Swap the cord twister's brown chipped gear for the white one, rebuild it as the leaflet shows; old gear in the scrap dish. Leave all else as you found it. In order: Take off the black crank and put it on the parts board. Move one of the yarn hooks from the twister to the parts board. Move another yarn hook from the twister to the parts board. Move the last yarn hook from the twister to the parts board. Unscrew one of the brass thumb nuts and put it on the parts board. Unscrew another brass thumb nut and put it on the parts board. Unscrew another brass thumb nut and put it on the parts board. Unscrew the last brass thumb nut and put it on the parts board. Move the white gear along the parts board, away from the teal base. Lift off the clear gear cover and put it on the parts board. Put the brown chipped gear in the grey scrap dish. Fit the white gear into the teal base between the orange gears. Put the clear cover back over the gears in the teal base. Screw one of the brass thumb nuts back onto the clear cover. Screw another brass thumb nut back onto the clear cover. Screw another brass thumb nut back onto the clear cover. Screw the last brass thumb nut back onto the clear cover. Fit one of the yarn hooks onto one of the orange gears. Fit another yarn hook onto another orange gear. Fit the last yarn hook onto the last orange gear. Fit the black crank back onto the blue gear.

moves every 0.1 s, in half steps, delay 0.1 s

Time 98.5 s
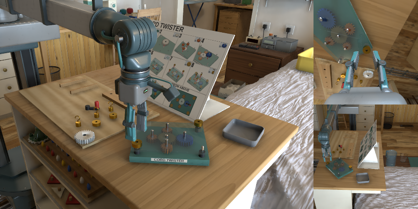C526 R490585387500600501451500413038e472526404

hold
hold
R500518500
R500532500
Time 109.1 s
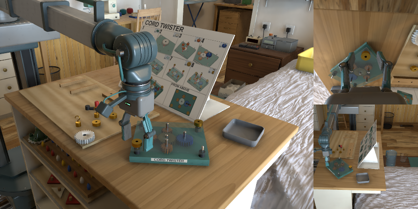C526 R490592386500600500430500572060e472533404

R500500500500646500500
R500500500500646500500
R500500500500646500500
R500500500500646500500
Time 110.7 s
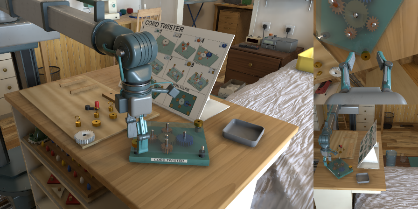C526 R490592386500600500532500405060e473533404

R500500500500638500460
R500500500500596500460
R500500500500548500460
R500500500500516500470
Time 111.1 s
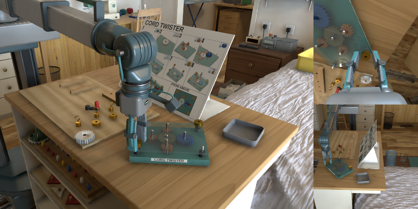C526 R490592386500600500454500411030e472533404

hold
R500500500500500500500
hold
hold
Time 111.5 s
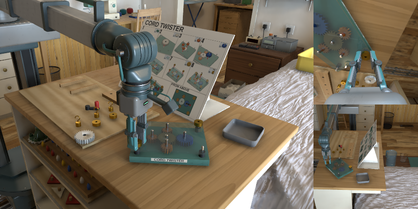C526 R490592386500600500447500415023e472533404

R500500500500450500500
R500500500500400500500
R500500500500366500500
R500500500500356500500
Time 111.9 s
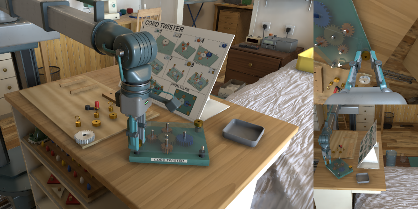C526 R490592386500600500471500404023e472533404

R500500500500354500500
R500500500500354500504
R500500500500354500500
R500500500500354500500
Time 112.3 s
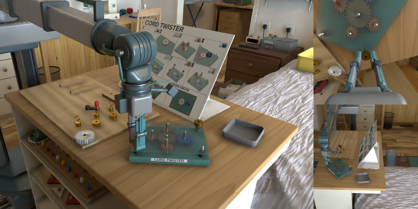C526 R490592386500600500556500417023e472533404

R500500500500354500500
R500500500500354500500
R500500500500354500500
R500500500500354500500
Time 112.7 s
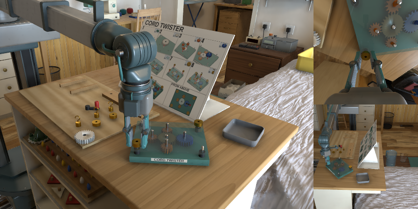C526 R490592386500600500600500492023e472533404

R500500500498354501500
R500500500498356501500
R500500500500356500500
R500500500500354500500
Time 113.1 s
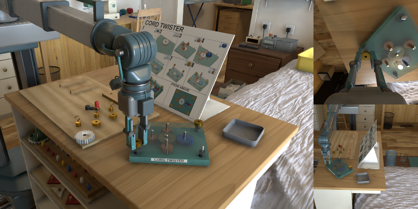C526 R490592386500600500568500573023e472533404

R500500500500354500500
R500500500500354500500
R500500500500354500500
R500500500500354500500
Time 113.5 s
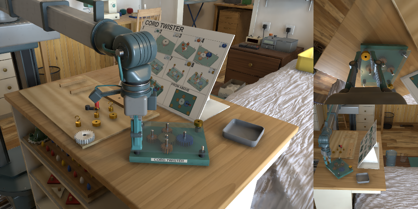C526 R490592386500600500497500600023e472533404

R500500500500354500500
R500500500500354500500
R500500500500354500500
R500500500500370500537
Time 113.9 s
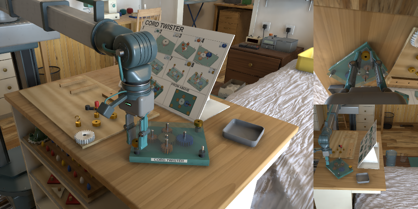C526 R490592386500600500414500551023e472533404

R500500500500454500500
R500500500499548498500
R500500500499614498500
R500500500500640500500
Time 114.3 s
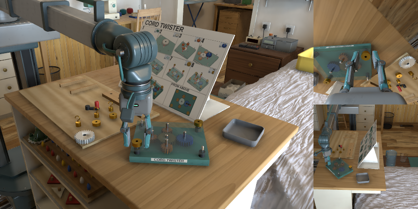C526 R490592386500600500401500515042e472533404

R500500500500646500500
R500500500500646500500
R500500500500644500500
R500500500500644500500
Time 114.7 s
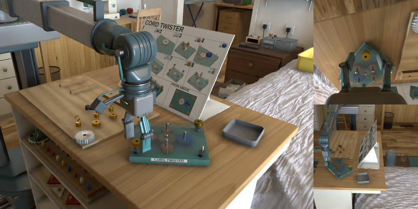C526 R490592386500600500448500586060e472533404

R500500500500646500500
R500500500500646500500
R500500500502646499500
R500500500502646499500
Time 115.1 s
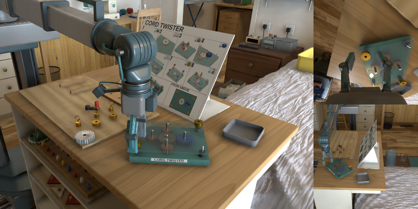C526 R490592386500600499534500594060e472533404

R500500500500646500500
R500500500500646500500
R500500500500646500500
R500500500500646500500
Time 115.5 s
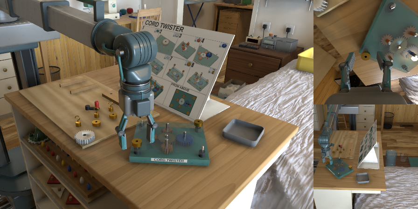C526 R490592386500600500595500532060e472533404

R500500500500644500500
R500500500500644500500
R500500500499646498500
R500500500499646498500
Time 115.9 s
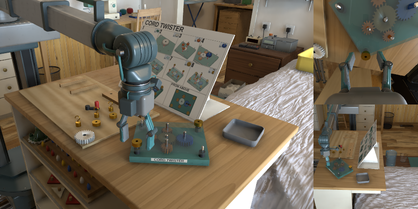C526 R490592386500600500584500446060e472533404

R500500500500646500500
R500500500500646500460
R500500500500646500460
R500500500500636500460
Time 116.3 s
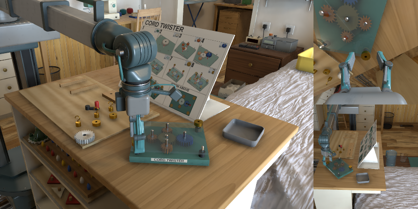C526 R490592386500600500510500400060e472533404

R500500500500596500460
R500500500500548500460
hold
hold
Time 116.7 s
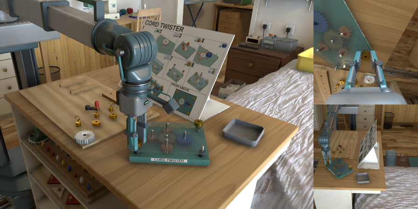C526 R490592386500600500450500413025e472533404

hold
hold
hold
R500500500500450500500
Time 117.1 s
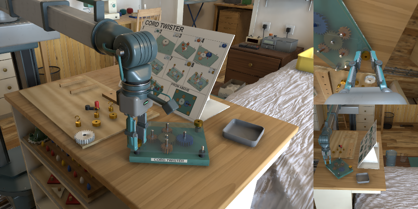C526 R490592386500600500448500415025e472533404

R500500500500400500500
R500500500500366500500
R500500500500358500500
R500500500500356500500
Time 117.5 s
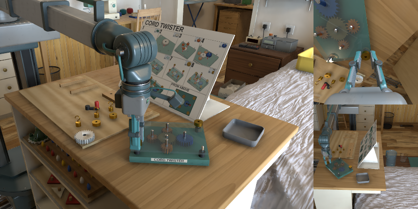C526 R490592386500600500493500400025e472533404

R500500500500354500504
R500500500500354500500
R500500500500354500500
R500500500500354500500
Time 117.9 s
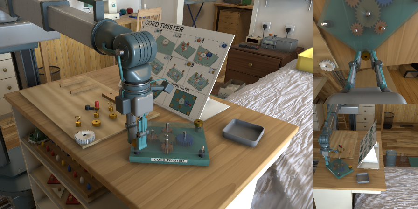C526 R490592386500600500573500432025e472533404

R500500500500354500500
R500500500500354500500
R500500500498354501500
R500500500498354501500
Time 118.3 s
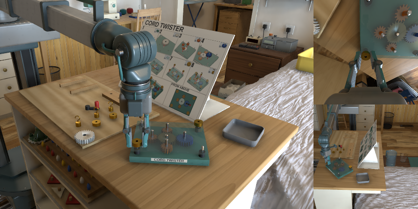C526 R490592386500600500599500514025e472532404

R500500500500354500500
R500500500500354500500
R500500500500354500500
R500500500498354501500
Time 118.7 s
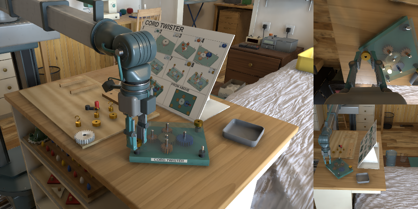C526 R490592386501600500550500586025e472532404

R500500500498354501500
R500500500498354501500
R500500500498354501500
R500500500498354501500
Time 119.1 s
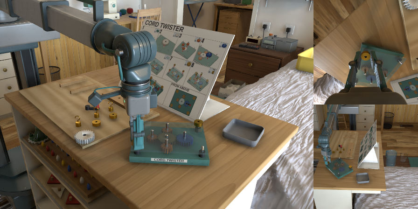C526 R490591386500600500464500593025e472532404

R500500500500354500500
R500500500500354500500
R500500500500372500535
R500500500500454500500
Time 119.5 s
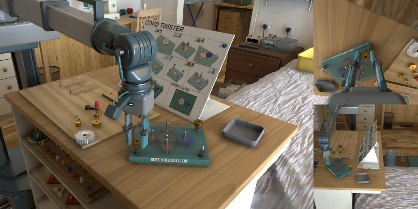C526 R490591386500600500405500530025e472532404

R500500500500548500500
R500500500500614500500
R500500500500640500500
R500500500500646500500
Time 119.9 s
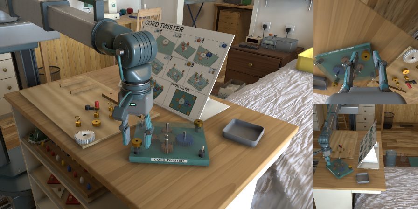C526 R490591386500600500406500535048e472532404

R500500500500646500500
R500500500500646500500
R500500500500646500500
R500500500500646500500
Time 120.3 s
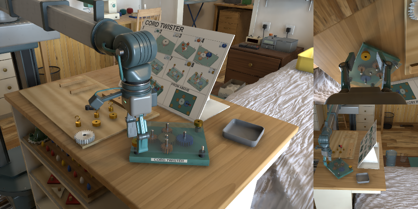C526 R490591386500600500468500595060e472532404

R500500500500644500500
R500500500500644500500
R500500500500646500500
R500500500499646498500
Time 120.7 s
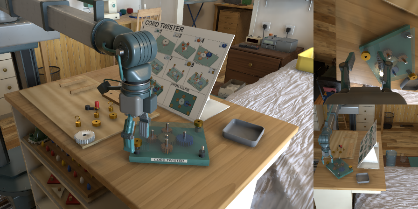C526 R490591386500600500554500584060e472532404

R500500500499646498500
R500500500500646500500
R500500500502646499500
R500500500502644499500
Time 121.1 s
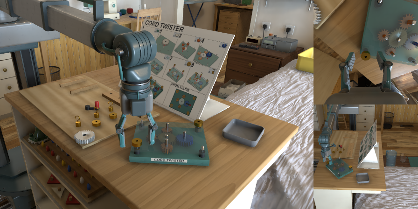C526 R490591386500600499600500510060e472532404

R500500500500644500500
R500500500500646500500
R500500500500646500500
R500500500500646500500
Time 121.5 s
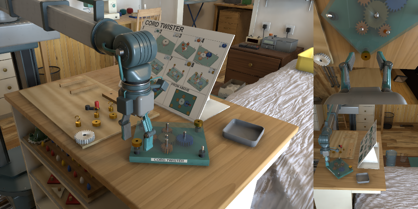C526 R490591386500600500570500429060e472532404

R500500500500646500460
R500500500500646500460
R500500500499636498460
R500500500499596498460
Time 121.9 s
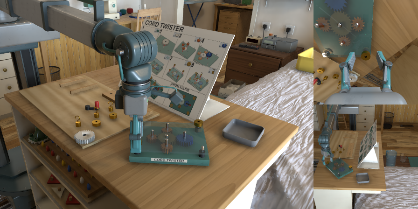C526 R490591386500600500487500401056e472532404

R500500500500548500460
R500500500500516500469
hold
R500500500500500500500
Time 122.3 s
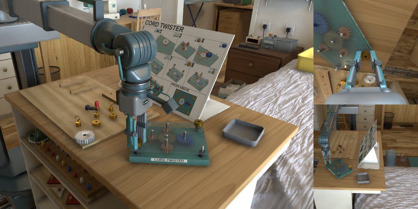C526 R490591386500600500448500415023e472532404

hold
hold
R500500500500450500500
R500500500500400500500
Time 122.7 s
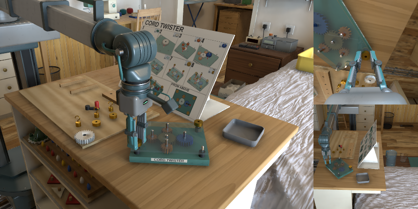C526 R490591386500600500448500415023e472532404

R500500500500366500500
R500500500500358500500
R500500500498356501500
R500500500498354501500
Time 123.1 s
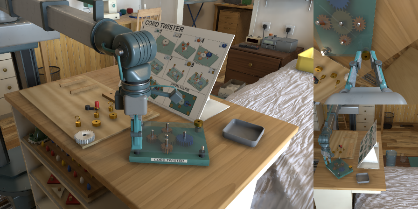C526 R490591386500600500514500401023e472532404

R500500500498354501500
R500500500498354501500
R500500500498354501500
R500500500500356500500
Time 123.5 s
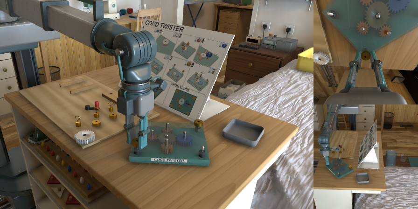C526 R490591386500600500586500449023e472532404

R500500500500356500500
R500500500500356500500
R500500500498354501500
R500500500498354501500
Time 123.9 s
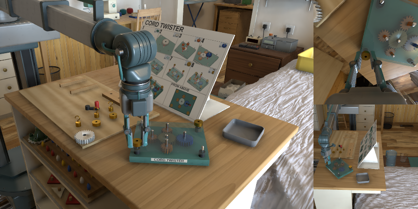C526 R490591386500600500594500535023e472532404

R500500500498354501500
R500500500500354500500
R500500500498354501500
R500500500498354501500
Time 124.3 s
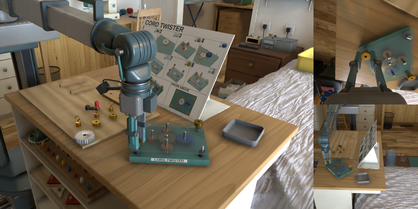C526 R490591386500600500531500595023e472532404

R500500500498356501500
R500500500498356501500
R500500500498356501500
R500500500498354501500
